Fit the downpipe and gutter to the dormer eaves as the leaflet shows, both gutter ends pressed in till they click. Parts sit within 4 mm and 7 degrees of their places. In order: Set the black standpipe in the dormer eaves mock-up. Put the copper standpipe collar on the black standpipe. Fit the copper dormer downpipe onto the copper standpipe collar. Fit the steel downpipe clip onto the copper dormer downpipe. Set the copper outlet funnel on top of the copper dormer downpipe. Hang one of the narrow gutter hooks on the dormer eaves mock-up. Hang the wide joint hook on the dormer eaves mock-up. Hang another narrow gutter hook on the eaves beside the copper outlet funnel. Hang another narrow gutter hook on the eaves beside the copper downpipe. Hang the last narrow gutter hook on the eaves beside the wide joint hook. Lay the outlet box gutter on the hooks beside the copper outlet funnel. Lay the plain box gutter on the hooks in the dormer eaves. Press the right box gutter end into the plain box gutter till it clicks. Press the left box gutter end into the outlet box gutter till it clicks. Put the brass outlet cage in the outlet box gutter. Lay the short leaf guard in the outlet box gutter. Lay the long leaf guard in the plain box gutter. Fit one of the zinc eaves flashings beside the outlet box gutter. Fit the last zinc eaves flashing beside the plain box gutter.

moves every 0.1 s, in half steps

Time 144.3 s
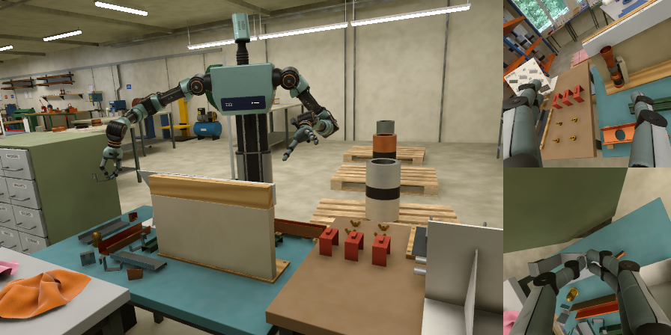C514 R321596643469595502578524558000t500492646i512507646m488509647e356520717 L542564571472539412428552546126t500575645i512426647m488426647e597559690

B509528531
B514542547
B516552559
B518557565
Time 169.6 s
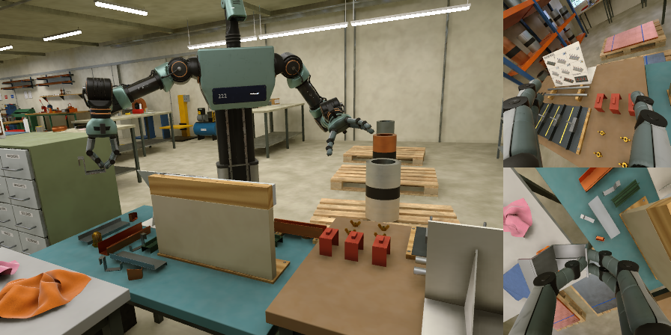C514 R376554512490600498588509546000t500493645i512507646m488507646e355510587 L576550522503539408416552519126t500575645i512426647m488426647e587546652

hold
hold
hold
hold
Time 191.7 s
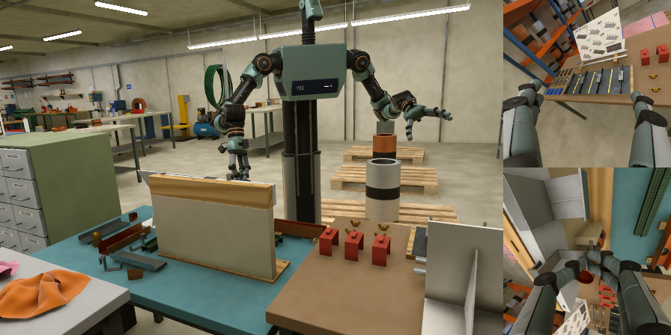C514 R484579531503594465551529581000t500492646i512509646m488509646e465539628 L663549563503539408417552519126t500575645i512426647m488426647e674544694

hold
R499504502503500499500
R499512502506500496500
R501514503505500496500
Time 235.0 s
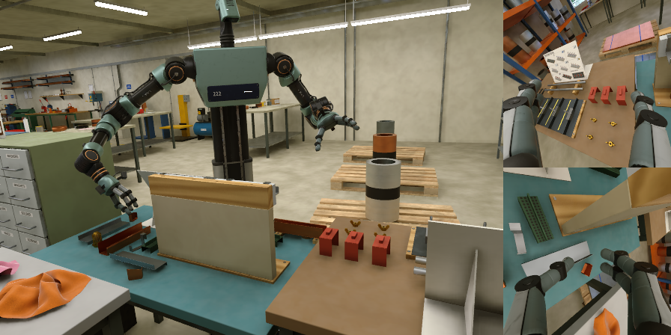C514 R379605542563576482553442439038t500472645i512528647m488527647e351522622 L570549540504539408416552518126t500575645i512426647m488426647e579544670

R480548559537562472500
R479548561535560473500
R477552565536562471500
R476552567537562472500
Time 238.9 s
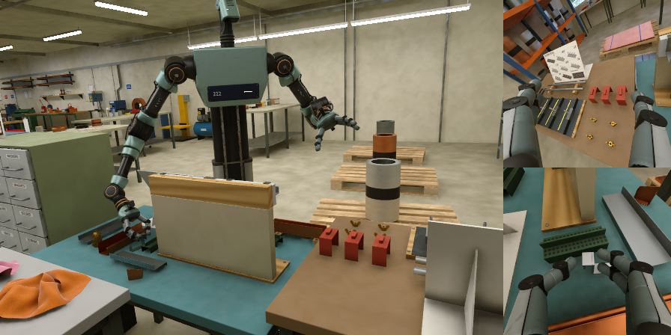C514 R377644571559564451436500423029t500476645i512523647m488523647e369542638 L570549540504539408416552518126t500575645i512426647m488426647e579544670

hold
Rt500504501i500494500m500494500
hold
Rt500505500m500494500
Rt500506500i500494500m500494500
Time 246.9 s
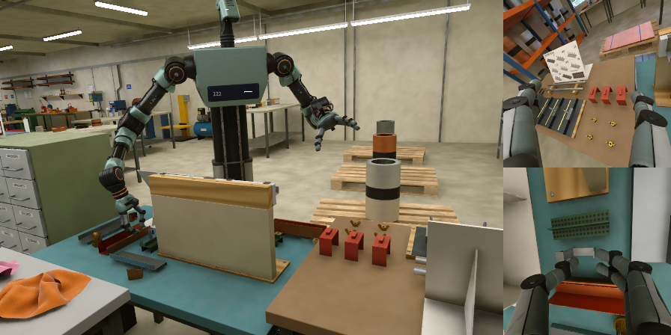C514 R375634567529596508453521415024t500479645i512520646m488520646e361535630 L570549540504539408416552518126t500575645i512426647m488426647e579544670

hold
hold
hold
R500516500
R501534498499500502500t500504499i500497499m500497499
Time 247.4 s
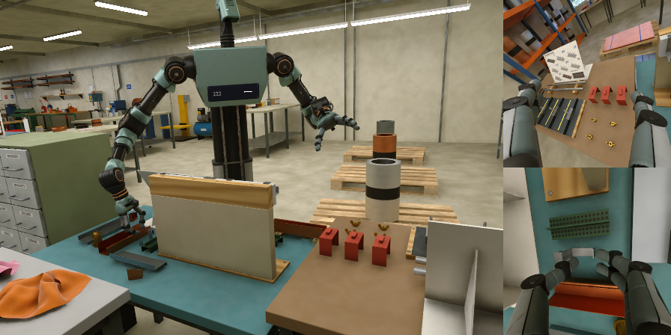C514 R375637567529596508453521415024t500479645i512520646m488520646e362536630 L570549540504539408416552518126t500575645i512426647m488426647e579544670

R504542497t500503500i500497500m500497500
R501542498t500502500i500499500m500499500
R499542502t500504499i500497499m500497499
R501538503t500500501i500500501m500501500
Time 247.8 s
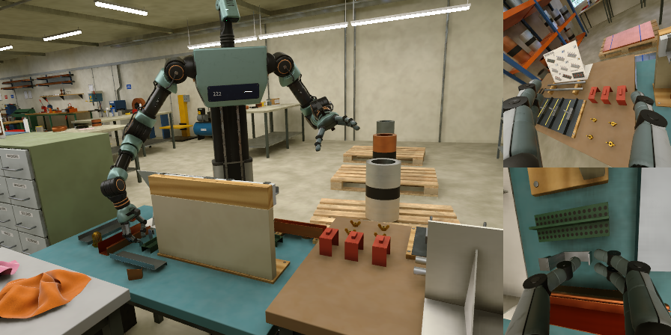C514 R375646567528596507452521414017t500483645i512517646m488517646e369542626 L570549540504539408416552518126t500575645i512426647m488426647e579544670

R501532503t500503499i500498499m500498499
R500524500t500500501i500499501m500499501
R501512503t500502499i500499499m500499500
Rt500499501i500499501m500499501
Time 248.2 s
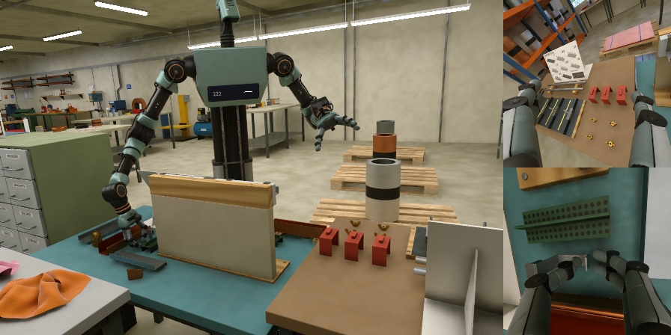C514 R375650567528596507452520414015t500484645i512516646m488517646e373545624 L570549540504539408416552518126t500575645i512426647m488426647e579544670

Rt500502500i500498500m500499500
R499498502t500499501i500500501
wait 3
R499500502
R499500502503500499500t500505500i500495500m500497501
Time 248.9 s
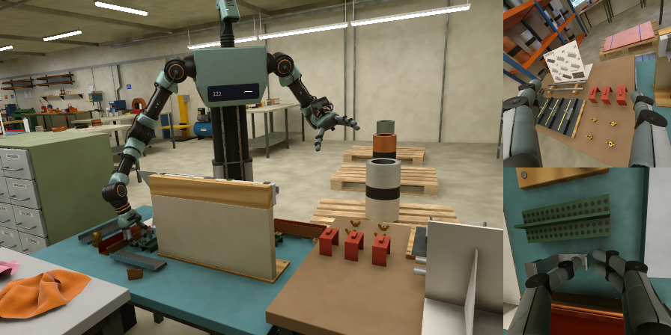C514 R375650567528596507452521414015t500483646i512516647m488516646e373545624 L570549540504539408416552518126t500575645i512426647m488426647e579544670

Ri500494500m500496501
R499498502500500500500t500506500m500495501
Rt500506500i500494500m500494500
Rt500506500i500494500m500493500
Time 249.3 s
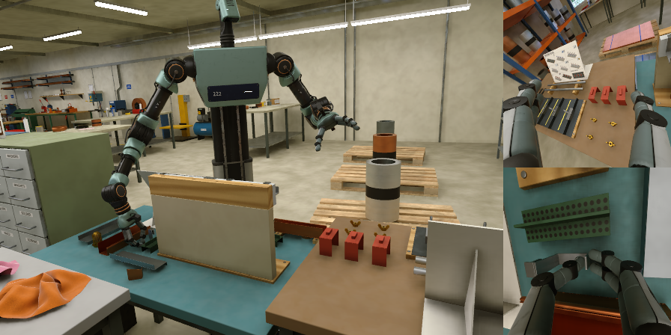C514 R375650567528596508452521415002t500490646i512510647m488511647e373545623 L570549540504539408416552518126t500575645i512426647m488426647e579544670

Rt500506499i500494499m500493499
R500494500t500502499i500498499m500497499
R500478500t500505497i500496497m500496497
R500458500t500507496i500495497m500495497
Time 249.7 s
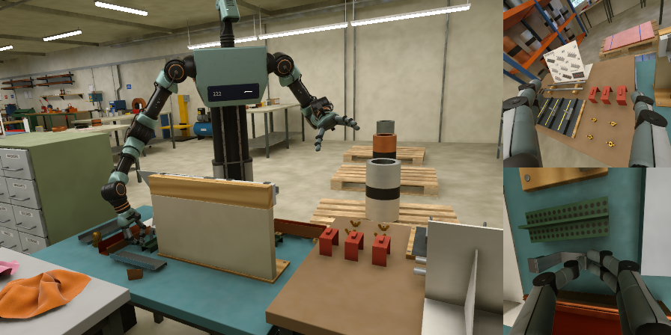C514 R375648567528596508452521415001t500490646i512508647m488509647e372545624 L570550539504539408416552518126t500575645i512426647m488426647e579544670

R501454503
R501464503t500508496
R501480503t500508497m500494498
hold
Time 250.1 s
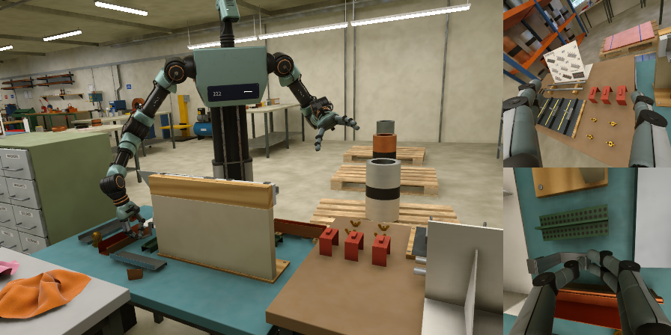C514 R375642567528596508452521415000t500491645i512508646m488509647e367541627 L570549540504539408416552518126t500575645i512426647m488426647e579544670

hold
hold
R496486491497488501500
R490472477495474504500
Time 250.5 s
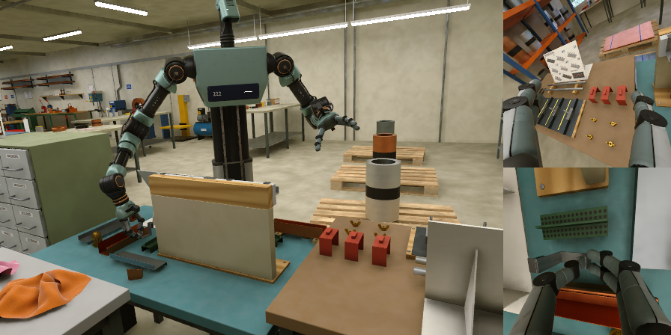C514 R374640565527596508457520412000t500491646i512508646m488509647e367541627 L570549540504539408416552518126t500575645i512426647m488426647e579544670

R483454459494456508500
R477440449493444510500
R474426443491434513500
R469416438490428515500
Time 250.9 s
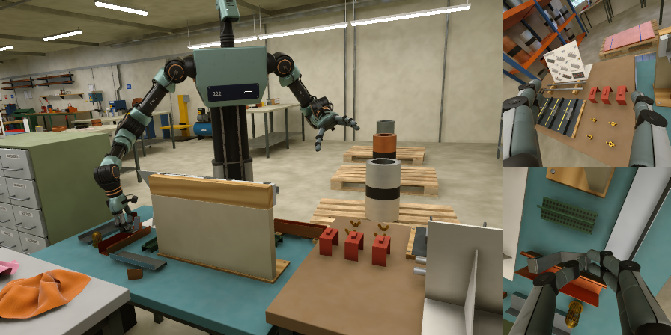C514 R369628554515598511495512401000t500491646i512508646m488509647e364538621 L570549539504539408416552518126t500575645i512426647m488426647e579544670

R468410440491424518500
R467406442492424519500
R471406444492428519500
R474404443494428520500
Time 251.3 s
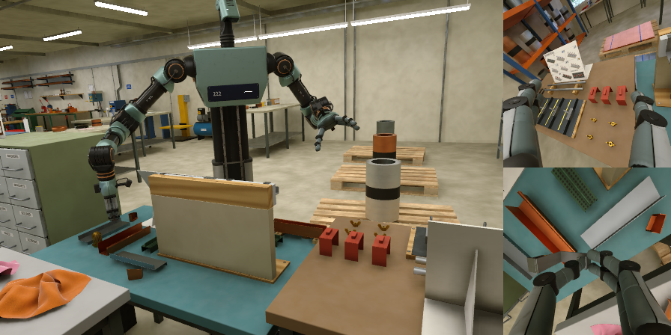C514 R363611543498600509540509409000t500491646i512508646m488509647e360532615 L570549540504539408416552518126t500575645i512426647m488426647e579544670

R476402442495426522500
R479400441495426522500
R483400439495426522500
R487402439495428522500
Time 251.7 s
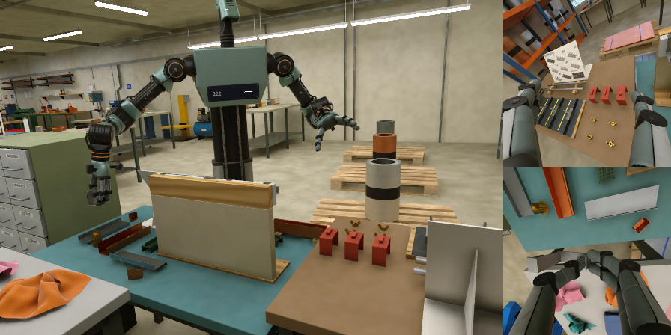C514 R357588529478598497583517446000t500491646i512508646m488509647e357528609 L570549540504539408416552518126t500575645i512426647m488426647e579544670

R489402435492428523500
R492402434492428523500
R494406434493430526500
R497412437493434526500
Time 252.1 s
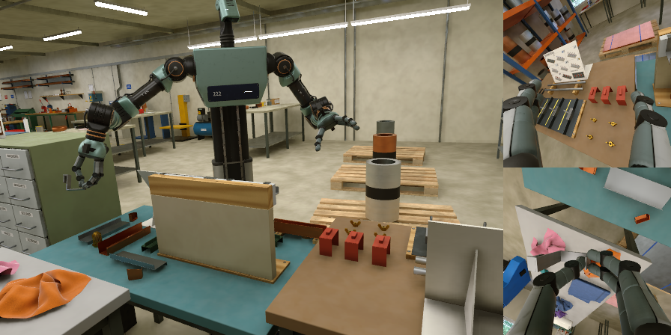C514 R356569514468592478595531491000t500491646i512508646m488508647e356523604 L570549540504539408416552518126t500575645i512426647m488426647e579544670

R500424448492442523500
R500440462494456520500
R501458476497470514500
R502474488498484508500
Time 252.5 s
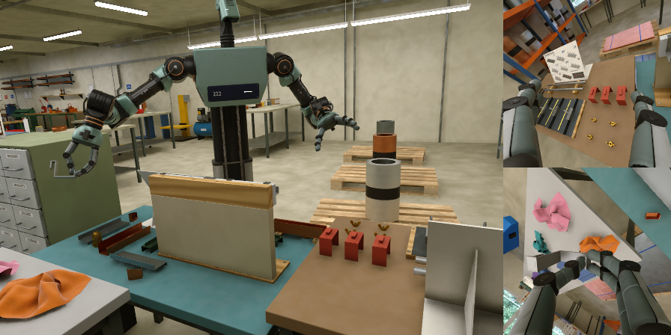C514 R356558506465588467589542516000t500492646i512508646m488508647e355521601 L570549540504539408416552518126t500575645i512426647m488426647e579544670

R502486496498492504500
hold
R501498503499500502500
hold
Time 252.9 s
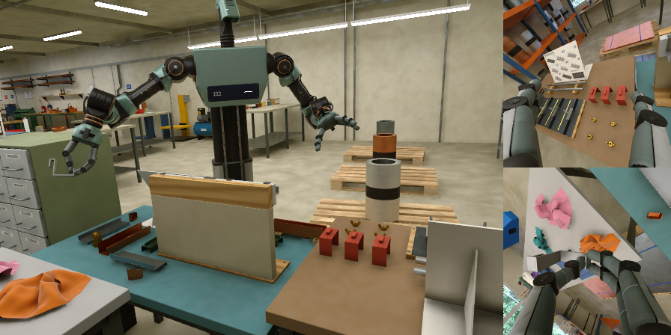C514 R356557505464587465588544519000t500492646i512508646m488508647e355520601 L570549540504539408416552518126t500575645i512426647m488426647e579544670

hold
hold
hold
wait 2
R500496504
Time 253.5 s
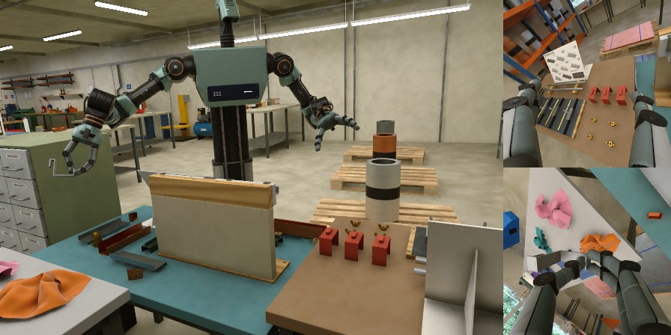C514 R356557505464587465588544518000t500492646i512508646m488508647e355521601 L570549540504539408416552518126t500575645i512426647m488426647e579544670

hold
hold
hold
B498502502
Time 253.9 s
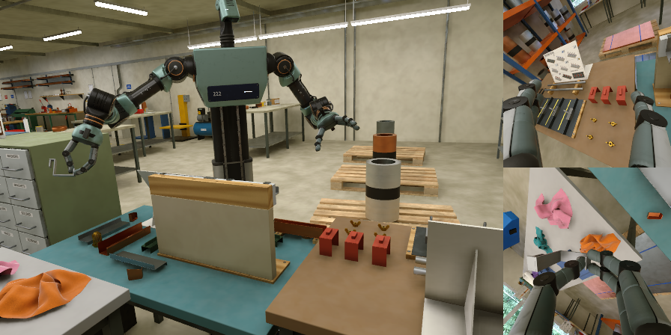C514 R356557505464587465588544518000t500492646i512508646m488508647e355520601 L570549540504539408416552518126t500575645i512426647m488426647e579544670

B494508507
R503496504 B486518515
B478527523
B471536531
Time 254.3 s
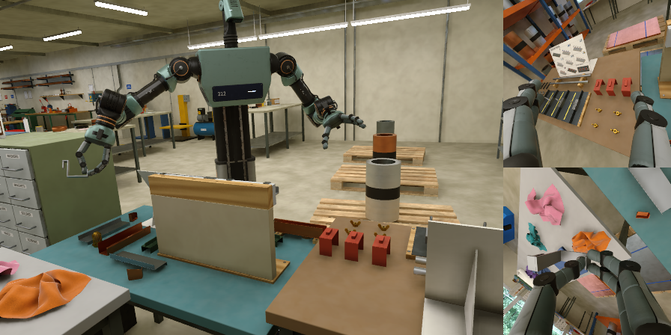C514 R369558507467587464587543523000t500492646i512508646m488508647e362520603 L582550552509539408416552514126t500575645i512426647m488426647e584544681

B466542537
B461548543
B457551546
B456551546
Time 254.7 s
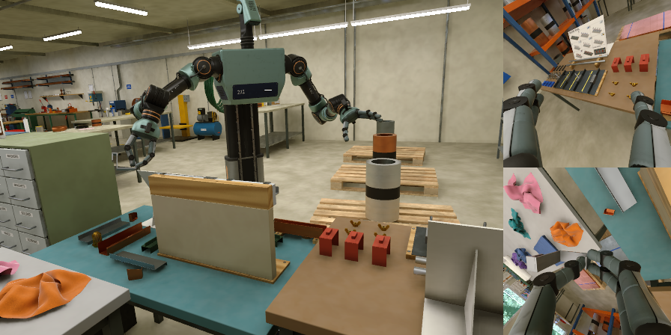C514 R405556517471587459583544533000t500492646i512508647m488508647e384520610 L611550587520539410414551503126t500575645i512426647m488426647e595544713

R498498503 B456552547
B456552547
B460549543
B464544539
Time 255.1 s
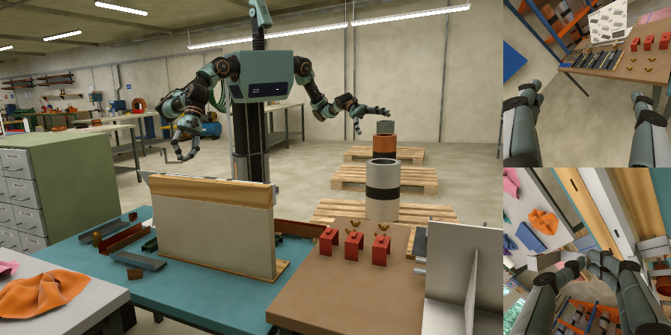C514 R436556529476587456579544543000t500492646i512508647m488508647e408520621 L632549623530539413414551493126t500575645i512426647m488426647e603544751

B470537533
B476529526
B484520518
B491511511
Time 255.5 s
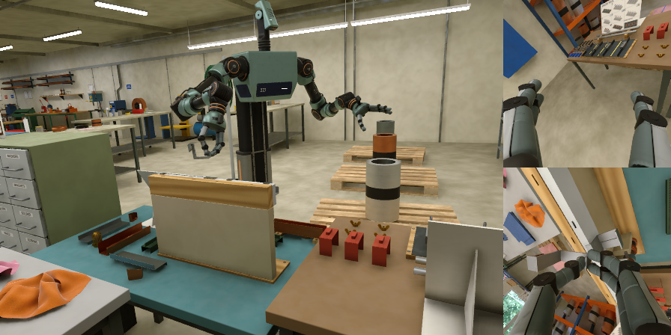C514 R459556541479586454575544549000t500492646i512508647m488508647e422521628 L646549651537539416415551486126t500575645i512426647m488426647e606544774

hold
hold
hold
hold
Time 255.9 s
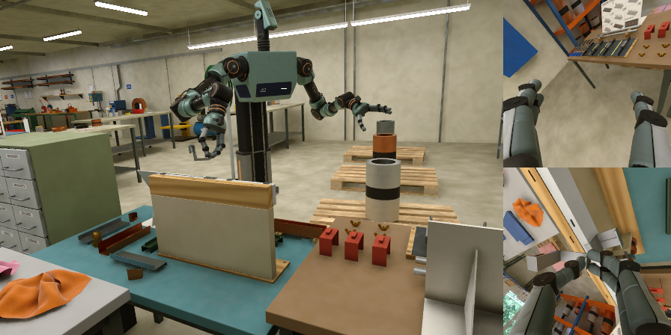C514 R458557539480587455575544550000t500492646i512508647m488508647e423521629 L645550650538539416415552486126t500575645i512426647m488426647e605544775

hold
hold
hold
hold
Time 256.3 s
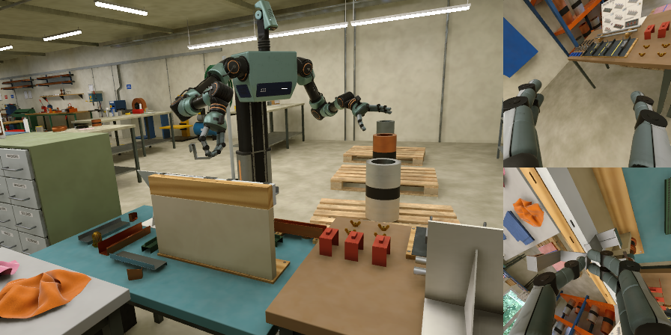C514 R459556540480587454575544549000t500492646i512508647m488508647e422520629 L646549651538539416415552486126t500575645i512426647m488426647e606544775

Rt500508496i500495499m500496498
hold
R500498506501498502500
R496506514508492506500
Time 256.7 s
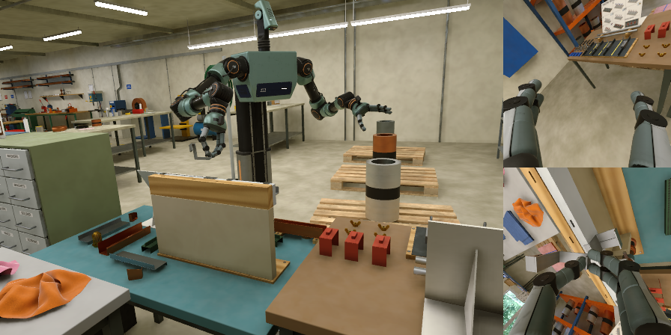C514 R459557540480587455575544550000t500492645i512509647m488509647e423520629 L646549650538539416415552486126t500575645i512426647m488426647e606544775

R494518524518484511500
R487532537530478516500
R482540547538472520500
R478542551538470520500
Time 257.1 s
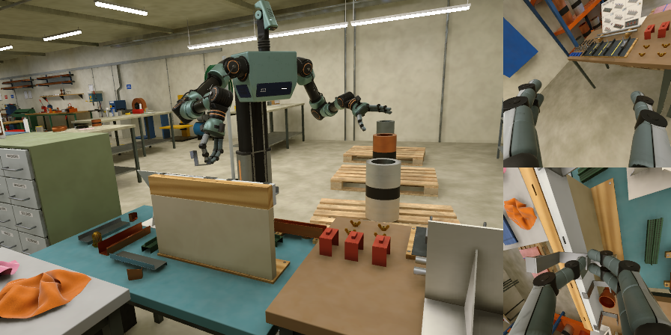C514 R456565548475592471558538572000t500492645i512509647m488509647e425523629 L646549650538539416415552486126t500575645i512426647m488426647e606544775

R478540548534472518500
R478538532529478515500
R479538515521486509500
R484530500510492505500
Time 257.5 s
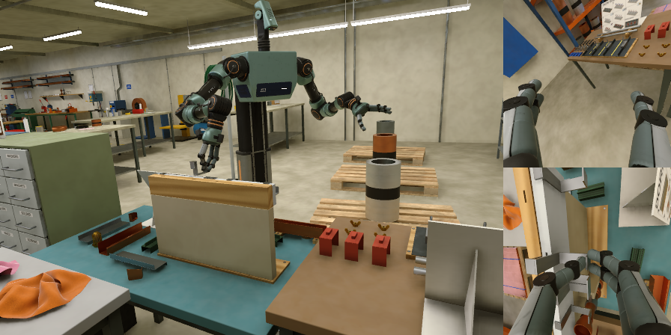C514 R451573554470594484544528585000t500492645i512509647m488509647e427527630 L646549651538539416415552486126t500575645i512426647m488426647e606544775

R489520493
R495506494
hold
R500498503
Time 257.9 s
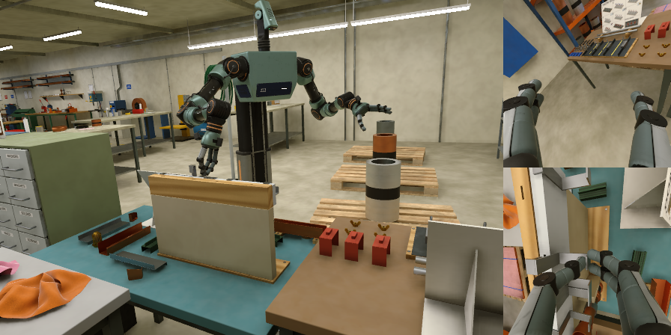C514 R450575552469594484543528586000t500492645i512509647m488509647e429528630 L646549650538539416415552486126t500575645i512426647m488426647e606544775

hold
hold
hold
hold
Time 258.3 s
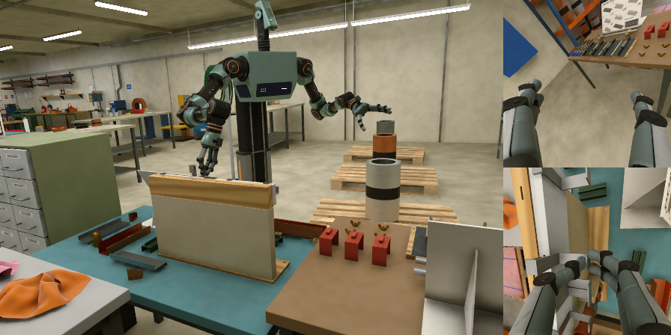C514 R450575552469594484543529586000t500492645i512509647m488509647e428528631 L646549650538539416415552486126t500575645i512426647m488426647e606544775

R498498494511502498500
R495502488521502497500i500494498
R499508490519500497500
R500510497510500499500
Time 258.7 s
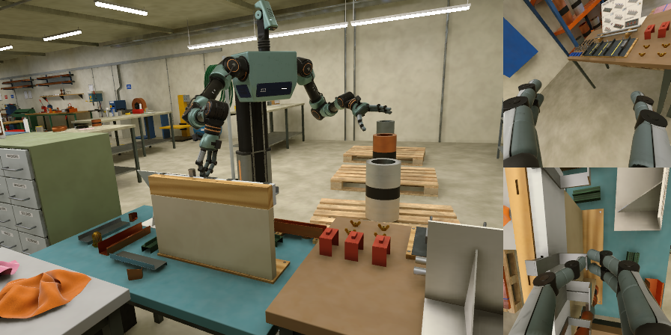C514 R450577550471596495544518588000t500492645i512508647m488509647e435530626 L646550650538539416415552486126t500575645i512426647m488426647e605544775

R498506501
R497504503
R498502501
R498502501
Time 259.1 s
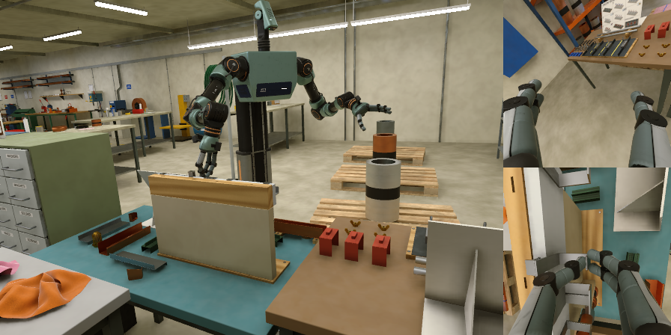C514 R449578550471596496544517588000t500492645i512508647m488509647e436530626 L646549651538539416415552486126t500575645i512426647m488426647e606544775

R500504500497500500500
R500506503496500501500
R500502503
hold
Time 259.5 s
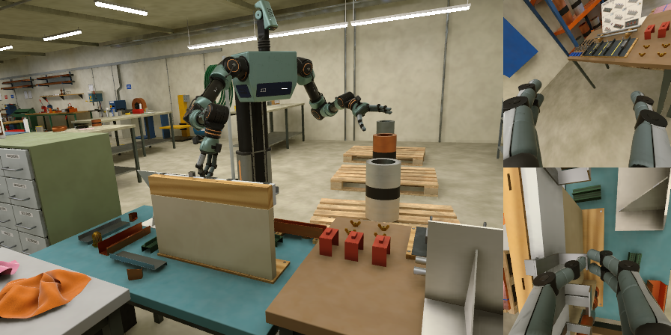C514 R449580550470595494544519588000t500492645i512508647m488509647e436531627 L646550650538539416415552486126t500575645i512426647m488426647e606544775

hold
hold
R500504503503500500500
R500512503504500499500i500493497m500495499
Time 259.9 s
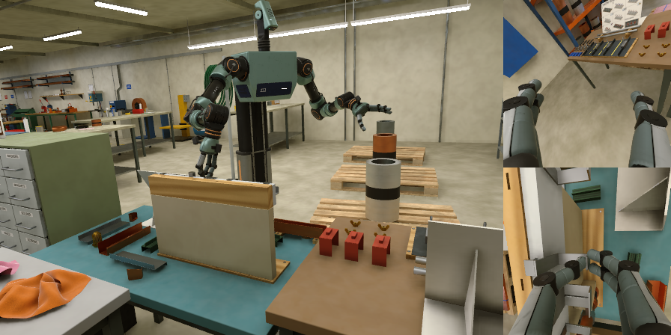C514 R449580550470595495544518588000t500492645i512508647m488509647e437531627 L646549650538539416415552486126t500575645i512426647m488426647e606544775

R500514503
R500512503501500502500
R501510504498500501500
R503508503497500503500
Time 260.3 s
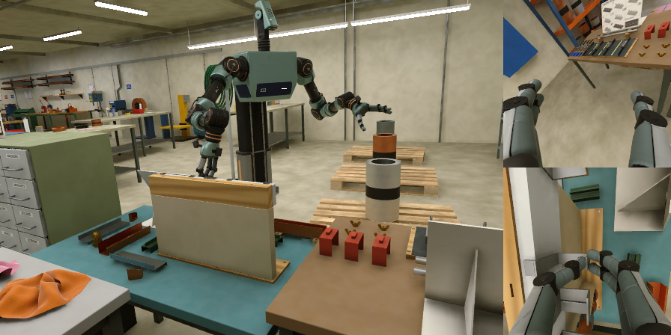C514 R449583550470595496544517588000t500492645i512508647m488509647e438532627 L646549650538539416415552486126t500575645i512426647m488426647e606544775

R500504503
R500500503498500501500
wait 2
Rt500504498i500497498m500498499
R500498503t500500499i500499500m500499500
Rt500498500i500502500m500502500
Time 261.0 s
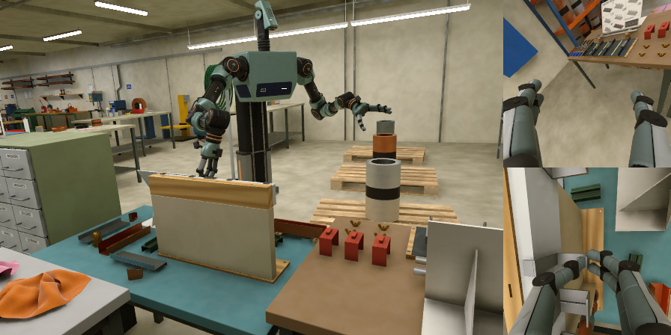C514 R449584550469595495544519588001t500491645i512509647m488509647e438533627 L646549650538539416415552486126t500575645i512426647m488426647e606544775

Rt500497500i500503500m500503500
Rt500497500i500504500m500505500
Rt500493500i500508500m500508500
Rt500493500
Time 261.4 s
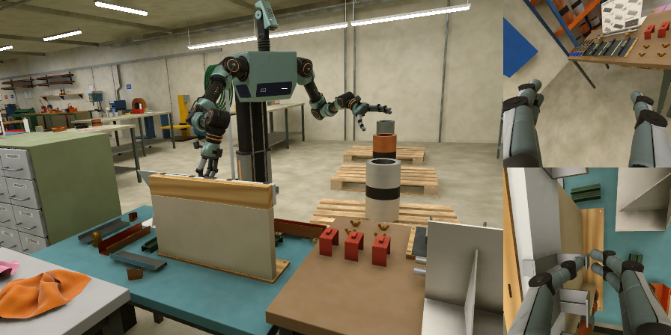C514 R449584550469595495544519588011t500486645i512514647m488514647e438533627 L646549650538539416415552486126t500575645i512426647m488426647e606544775

hold
hold
hold
R501486502
R505464503
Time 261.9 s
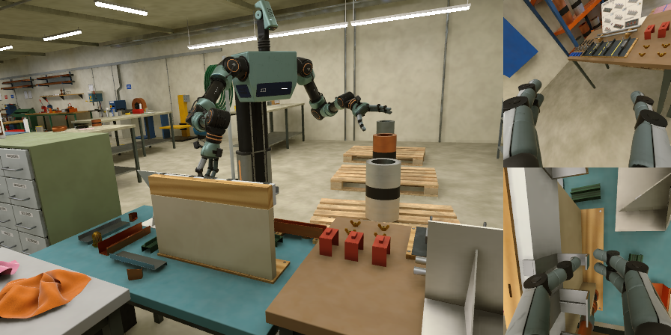C514 R450583550469595495544519588018t500482645i512517647m488518647e438533627 L646549650538539416415552486126t500575645i512426647m488426647e606544775

R505452503
R505458503
R504472505
hold
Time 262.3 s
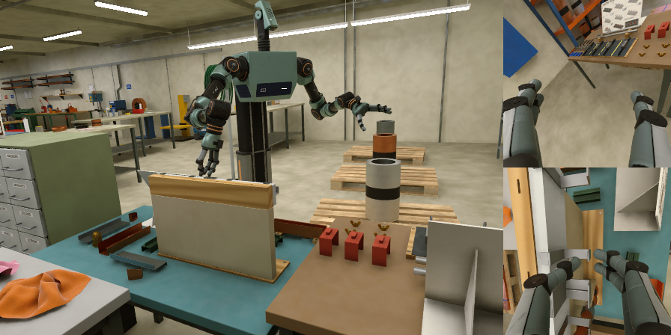C514 R451575550469595495544519588018t500482645i512517647m488518647e437530626 L646549650538539416415552486126t500575645i512426647m488426647e606544775

hold
R498498501
hold
hold
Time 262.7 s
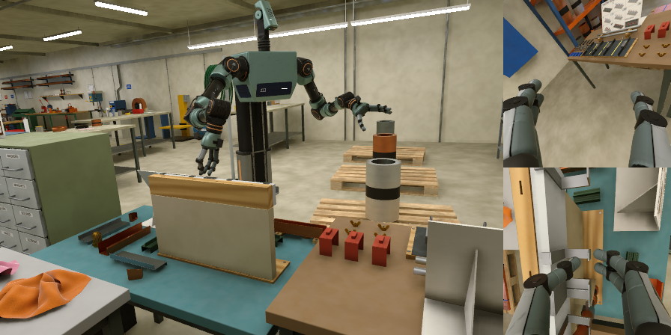C514 R451575550469595495544519588018t500482645i512517647m488518647e437530626 L646549650538539416415552486126t500575645i512426647m488426647e606544775

hold
R523500512497496497500t500497500i500502499m500502499
R548504522495492491500
R571514531492488488500i500502500
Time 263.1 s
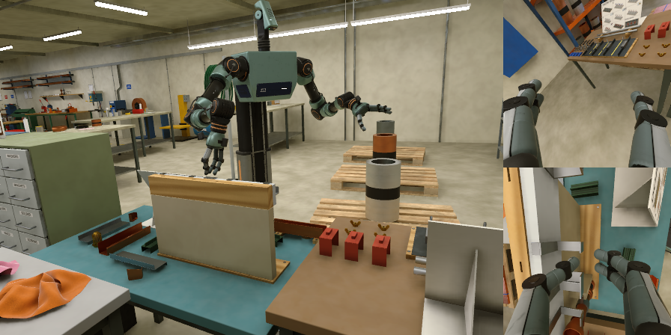C514 R457576553473596492542519589022t500480645i512519646m488519646e437532627 L646549650538539416415552486126t500575645i512426647m488426647e606544775

R582526535493488485500m500501500
R590544531493492482500
R589556527494496481500
R589566524496496480500
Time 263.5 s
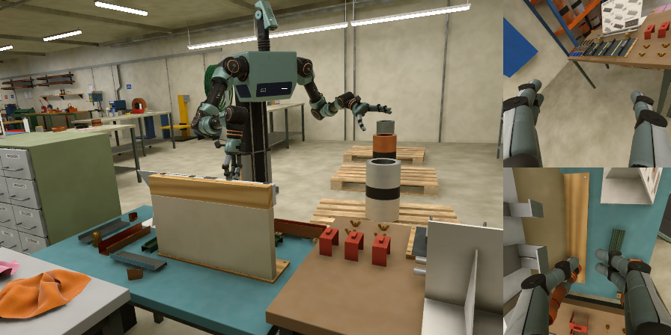C514 R474584558484598487539519590023t500479645i512520647m488519646e443540633 L646549651538539416415552486126t500575645i512426647m488426647e605544775

R586570521496498480500
R589572524497500479500
R589570527499500480500
R587568528500500479500
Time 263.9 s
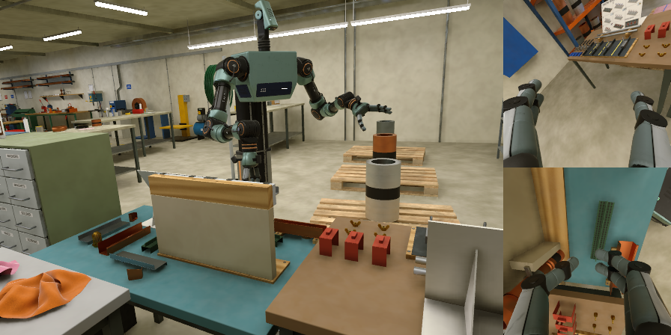C514 R493599563498599485541514590023t500479645i512520647m488520646e454548640 L646549650538539416415552486126t500575645i512426647m488426647e606544775

R589566527500500479500
R590564525502502480500
R593566526500504482500
R592566524497506484500
